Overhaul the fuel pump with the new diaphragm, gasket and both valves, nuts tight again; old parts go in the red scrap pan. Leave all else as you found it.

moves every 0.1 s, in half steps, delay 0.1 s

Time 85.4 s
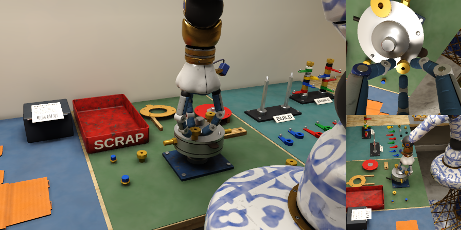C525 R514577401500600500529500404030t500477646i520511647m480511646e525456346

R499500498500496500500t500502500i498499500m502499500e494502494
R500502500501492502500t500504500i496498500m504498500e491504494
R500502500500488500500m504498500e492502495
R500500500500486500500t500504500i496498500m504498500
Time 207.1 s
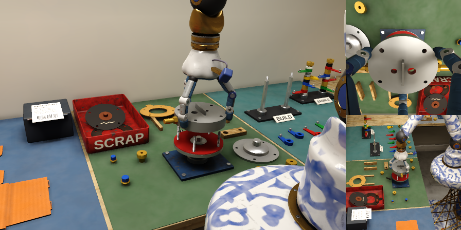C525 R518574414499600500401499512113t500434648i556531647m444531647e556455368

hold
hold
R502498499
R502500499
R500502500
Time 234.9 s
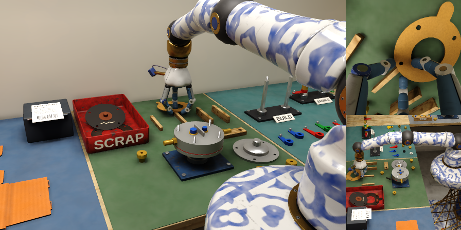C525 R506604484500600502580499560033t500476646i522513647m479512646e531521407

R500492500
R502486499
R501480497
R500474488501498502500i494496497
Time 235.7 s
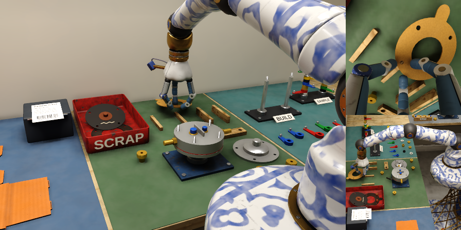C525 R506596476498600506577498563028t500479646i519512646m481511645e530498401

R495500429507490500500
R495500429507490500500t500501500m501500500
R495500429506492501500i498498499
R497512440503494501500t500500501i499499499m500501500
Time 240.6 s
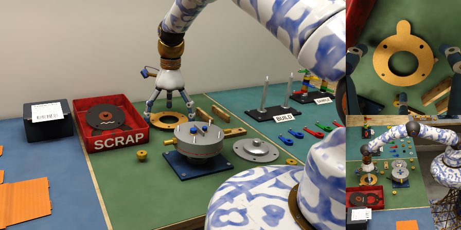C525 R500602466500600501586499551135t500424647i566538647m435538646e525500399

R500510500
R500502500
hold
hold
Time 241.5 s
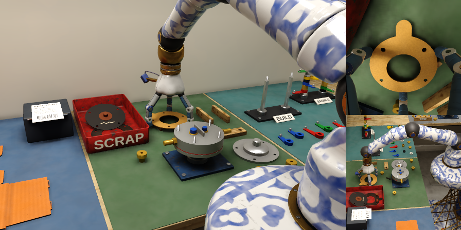C525 R500604467500600501586499551118t500433647i558534647m443533646e525501400

Rt500501500i497498501m504498501
hold
Rt500503499i496498500m504497500
Rt500503500
hold
R500496500m504499501
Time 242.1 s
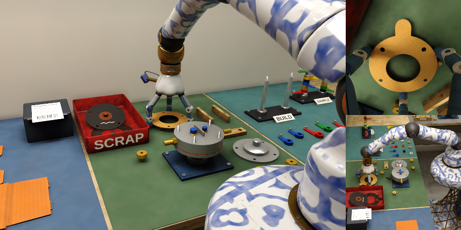C525 R500604467500600501586499551116t500433647i558533647m444532647e525501400

R500490500
R500480500
R500466500
R500446500
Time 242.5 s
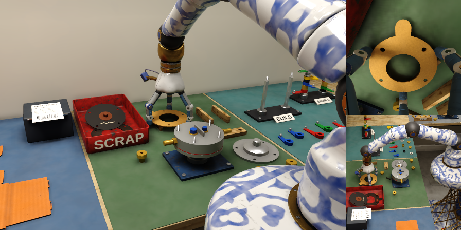C525 R500601467500600501586499551116t500433647i558533647m444533647e526498399

R502422499
R501418494498492501500
R505436485497474499500
R509456473499454498500
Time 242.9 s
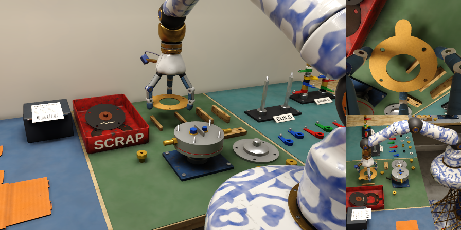C525 R501585466500600501584500555116t500433647i558533647m444533647e528489395

R513462458500434500500
R519466445500422500500
R522472438500416500500
R521478436497418499500e542448470
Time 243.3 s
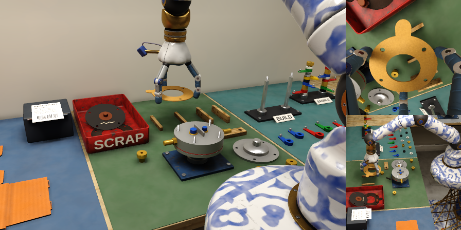C525 R503578458500600501553499585116t500433647i558533647m444533647e532479390

R521482436497418499500
R522486435497418499500
R521488434499418498500
R522490435499418498500
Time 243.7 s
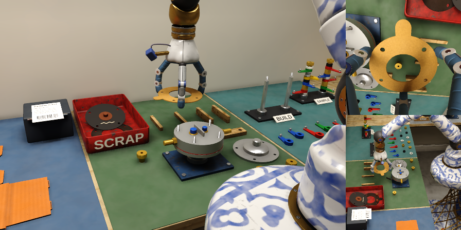C525 R509574442500600501486499599116t500433647i558533647m444533647e542466380

R524494434497418499500
R523496433497418499500
R521500434498418501500
R519504435498418501500
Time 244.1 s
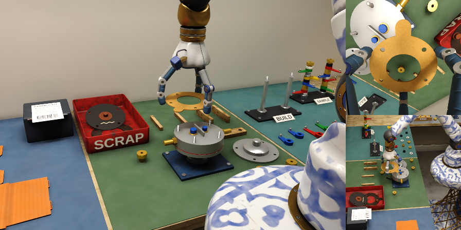C525 R513573428500600501431499572116t500433647i558533647m444533647e549459372

R521510436497418499500
R518516447499426498500
R512524463499444498500
R507524478497464499500
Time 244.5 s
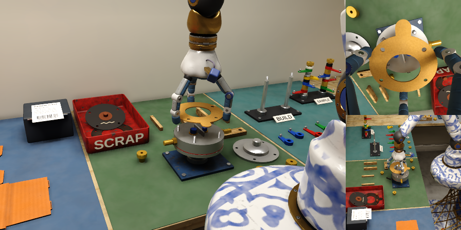C525 R517575416500600501404500528116t500433647i558533647m444533647e553456368

R503518491
R500508500
R500504500i496499501m503498500
hold
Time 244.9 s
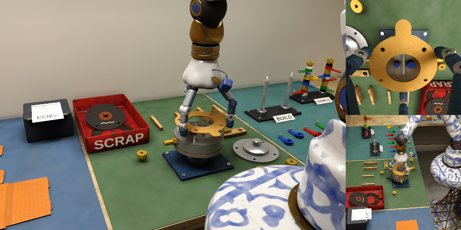C525 R518579413500600500401500512116t500433647i558533647m444533647e553457370

hold
hold
R498500501
R498504501
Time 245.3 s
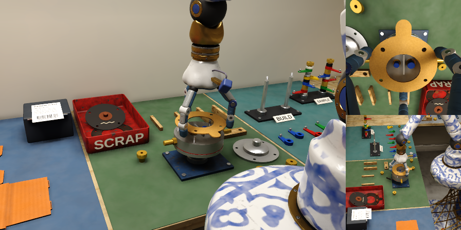C525 R518579413500600500401500512116t500433647i557534647m444533647e553457370

R498506501503500501500
R501508502
R501508502
R500508500
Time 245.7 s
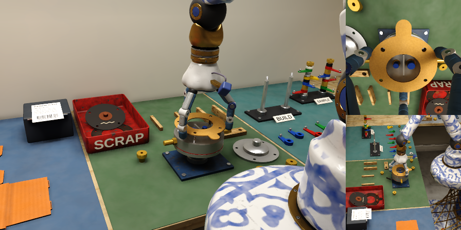C525 R518581414500600501401500512116t500433647i557534647m444533647e553457371

R500508500
R500508500
R500510500
R500510500
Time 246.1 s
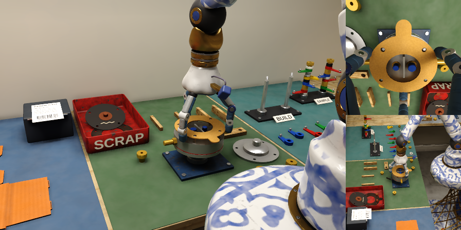C525 R518583414500600501401500512116t500433647i557534647m444533647e552458372

R500510500
R500510500
R500506500
R500502500
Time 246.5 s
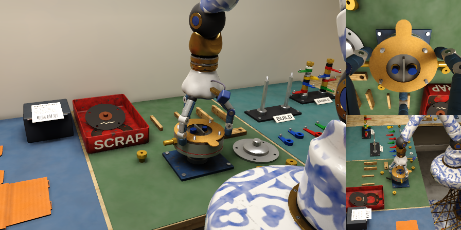C525 R518585414500600501401500512116t500433647i557534647m444533647e552459373

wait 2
Rt500501500i498499500m502499500
Rt500499500i500499500m500500501
Ri501500500m499500500
Rt500498500i501501500m499501500
Rt500498500i502502500m498501500
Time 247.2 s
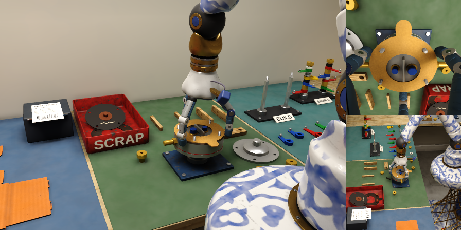C525 R518585414500600501401500512119t500432647i559534647m442533647e552459374

Rt500497500i503502500m497502500
Rt500493500i506503500m493504500
hold
hold
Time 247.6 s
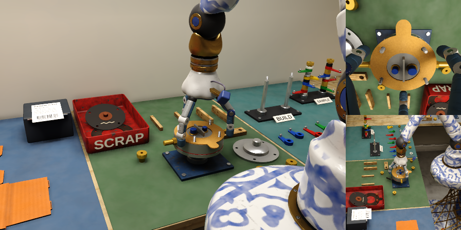C525 R518585414500600501401500512130t500427647i563537647m438536647e552459374

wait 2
Rt500501500
R500492500
R500476500
R500462500
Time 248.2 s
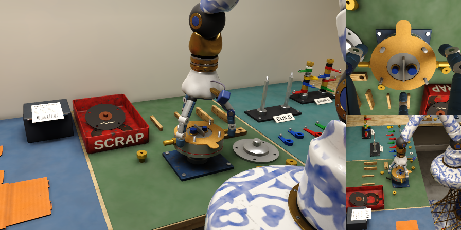C525 R518584414500600501401500512134t500425647i565538647m435538647e552459373

R499454498
R500462500
R500482500
R500496500
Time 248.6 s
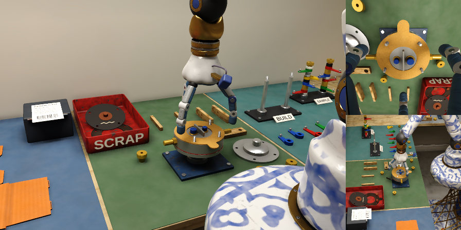C525 R518576414500600501401500512134t500425647i565538647m435538647e554455368

hold
hold
R500496500t500505500i496497500m505497500
R500492500t500511500i491494500m509495500
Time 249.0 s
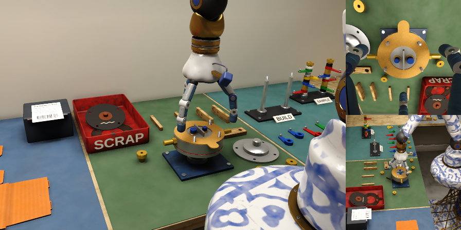C525 R518575414500600501401500512132t500426647i564537647m436537647e554455367

R501488502500498500500t500511500i490494500m510494500
R504486502t500508500i490495500m510494500
R509484503500496500500t500505500i490495500m510494500
R515484505500494500500t500504500i490494500m510494500
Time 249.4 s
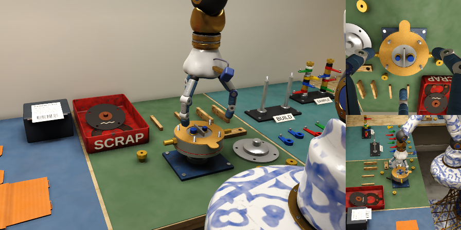C525 R519572414500600501401500510105t500438647i552530647m449530647e555454365

R520488506498494501500t500505500i490494500m510494500
R527490509500492500500t500507500i490494500m510494500
R531494511500490500500t500508500i490494500m510494500
R535496510499490498500t500509500i490494500m510494500
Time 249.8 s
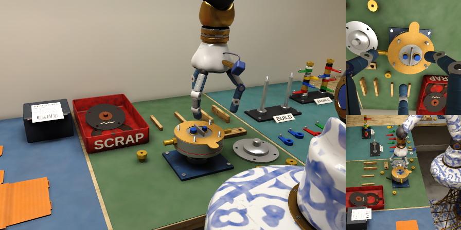C525 R524570416499600501400499504082t500446647i540523647m460523647e557453364

R538498514499488498500t500509500i490494500m511494500
R540500514500486500500t500509500i489494500m511494500
R540502514500484500500t500512500i489494500m511494500
R539504513500484500500t500512500i490494500m509495500
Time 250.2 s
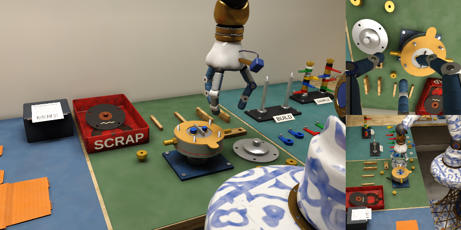C525 R532570418500600500400500496059t500455647i530517647m471517647e560453364

R539506513500482500500t500512500i495497500m505497500
R539508513500482500500t500513500i496498500m503498500e524506508
R539508513502482499500t500502500i496498499m504498499
R539510513502482499500t500506498i489494496m511494496
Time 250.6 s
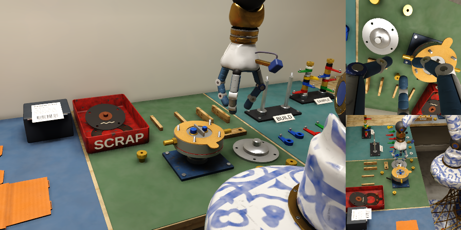C525 R540571421499600500402499482038t500471647i522513647m478513647e564454365

R538512511500484500500t500504500i499500500m501500500
R538514514500486500500t500507498i495497498m505497498
R538514514500488500500t500500501i505503502m495503502
R537516512499488498500t500500501i504502501m496502501
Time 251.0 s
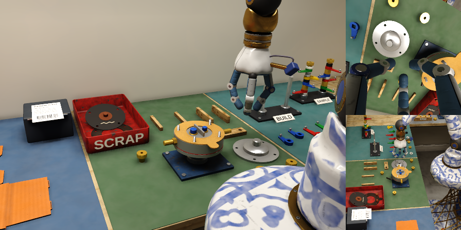C525 R549574424499600500404499471026t500476646i517510645m483510645e569455367

R533518510502490499500
R530520509502492499500t500501500
R524520508500492500500
R522520507500494500500
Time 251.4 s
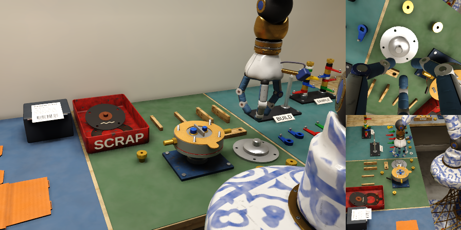C525 R556578426500600500407500464033t500475647i521512646m479512646e572458370

R515520505500496500500
R507524503
R503546501
R500564500
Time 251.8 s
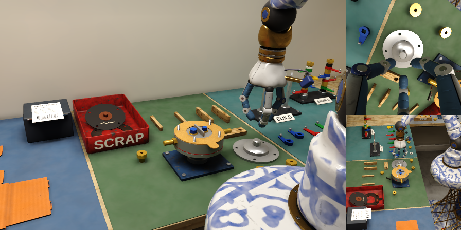C525 R558586427499600500408500461033t500476647i521512647m479512646e575462376

R500546500
hold
hold
hold
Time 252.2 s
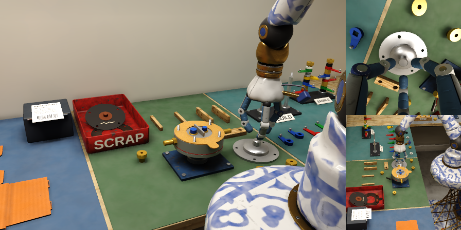C525 R558592427500600500408500461033t500476647i521512647m479512646e575464380

R500516500
R501534502
R499536503
R500528500
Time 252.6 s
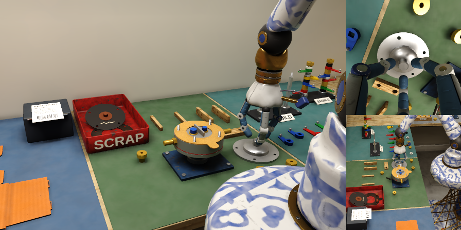C525 R559597428500600500408500461033t500476647i521512647m479512646e574467384

R499514498
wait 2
Rt500503500i498499500m502499500
Rt500508500i493496500m507496500
Rt500505500i497498500m503498500
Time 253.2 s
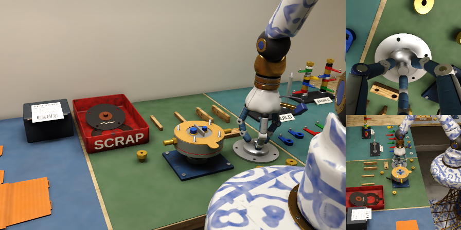C525 R558599427500600500408500461031t500477647i520512647m480512646e574468385

Rt500505498i493496497m507496497
Rt500502500i498499500m502499500
Ri497498500
Rt500501499i499499499m502499499
Rt500507496i491494495m510494494
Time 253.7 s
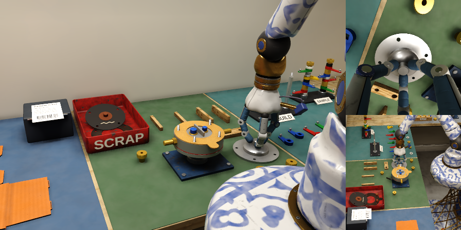C525 R558599427500600500408500461020t500482647i515509646m484509647e574468385

Rt500513493i485491490m516490490
Rt500510496i488494494m512493494
R501496502t500509496
R501480502m511493494
R500460500
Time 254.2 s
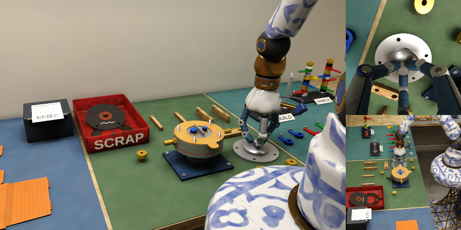C525 R559599428500600500408500461017t500483645i514508645m485509645e574468384

R496436498
R493412497
R481394493t500510495i488492493m514492492
R466386489t500512494i486491491m516491490
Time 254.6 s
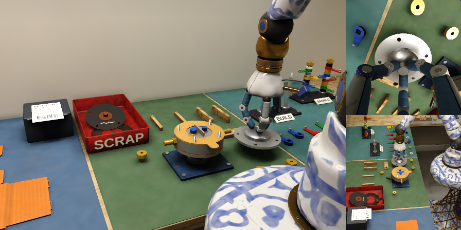C525 R557583427500600501408500461017t500483645i514508645m485509645e573459372

R442394481t500513493i484490490m518490489
R420414473
R399446466m517489490
R387478462
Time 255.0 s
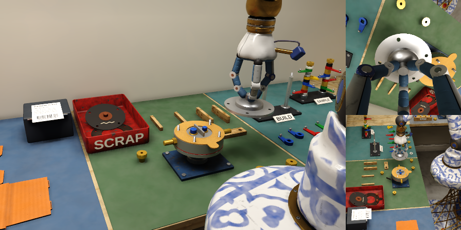C525 R543562423500600501408500461016t500484645i514508645m486509645e565452359

R389514462
R402538466
R431546476
R462542486
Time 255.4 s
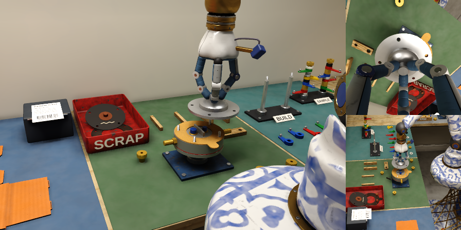C525 R523565415500600500408500461016t500484645i514508645m486508645e560453362

R486526493
R496508498
hold
hold
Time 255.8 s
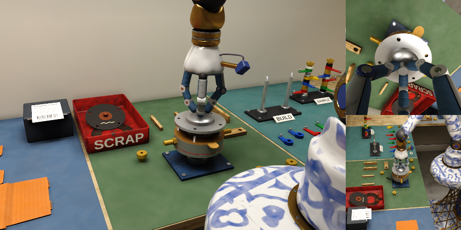C525 R518571413500600500408500461016t500484645i514508645m486508645e558455366

R500500500
R500504500502498499500
R500506500
R500506500
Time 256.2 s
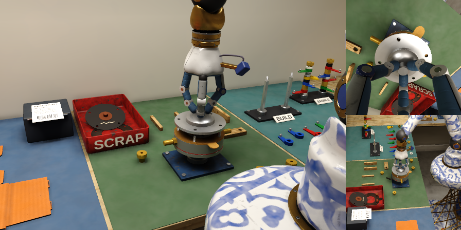C525 R518572413500600501408500460016t500484645i514508645m486508645e557455367

R500506500501500502500
R500508500
R500508500
R500508500t500513494i483492491
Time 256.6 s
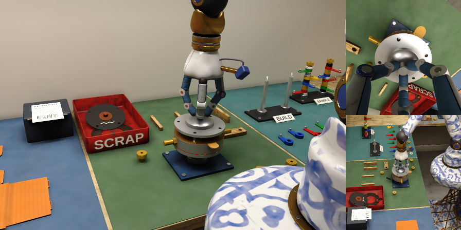C525 R518574413499600501408500460016t500484645i514508645m486508645e557455368

R500510500
R502510499
R502510499
R500508500
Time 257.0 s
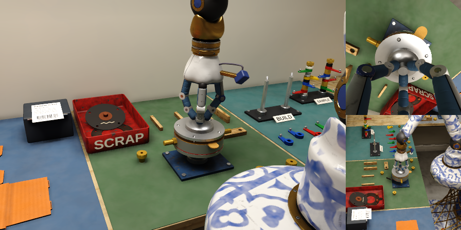C525 R518577413499600501408500460016t500484645i513508645m486508645e557456370

R500506500
hold
R500500500
hold
hold
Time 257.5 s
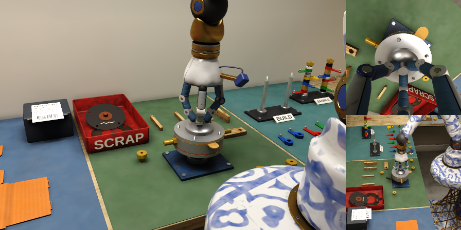C525 R518578413499600501408500460018t500483646i514509645m485509646e557457370

R500500500t500507497i492495495m509494495
Rt500501500i499500500m501500500
Rt500499500i501501500m499500500
Rt500498500i501501500m499501500
Rt500498500i501501500m498501500
Rt500497500i502501500m498501500
Rt500494500i506504500m494503500
Rt500494500i506503500
Ri506503501m496502501
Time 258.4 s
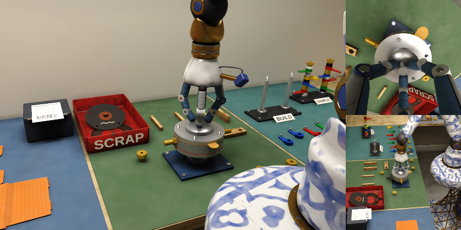C525 R518578413499600501408500460028t500477646i518511645m481511646e557457370

Rm498501501
R500480500t500499501
R500448500
R476442499500486500500
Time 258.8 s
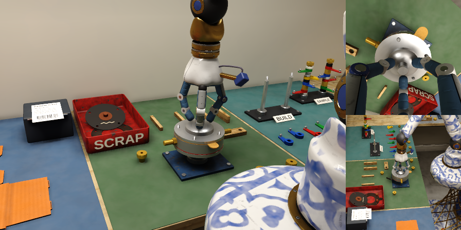C525 R518575413499600501408500460036t500474646i522513646m478513647e558455367

R436468501499460498500
R398510505499436498500e472532556
R376546504500418500500e456556586
R380568502500416500500
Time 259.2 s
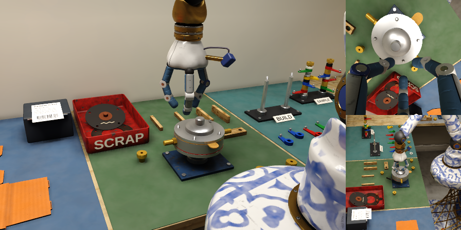C525 R505570414500600501422500437036t500474647i523513646m478513647e554457371

R400580501500424500500
R435582499501446502500
R471580500501476502500
R494562499
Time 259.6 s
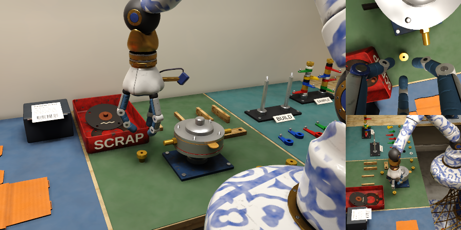C525 R484588414501600500467500406036t500474647i523513646m478513647e540475389

R502530499
hold
hold
R501500502
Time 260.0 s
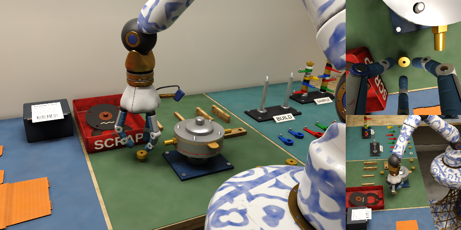C525 R484594413500600500468500405036t500474647i523513646m478513647e539476390

hold
hold
R498500501
hold
hold
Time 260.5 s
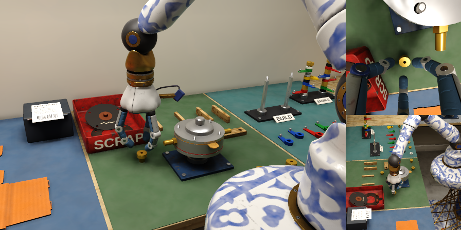C525 R483594414500600500467500405036t500474647i523513646m478513647e539477390

hold
R502516499
R502534496
R501536497
R501526497
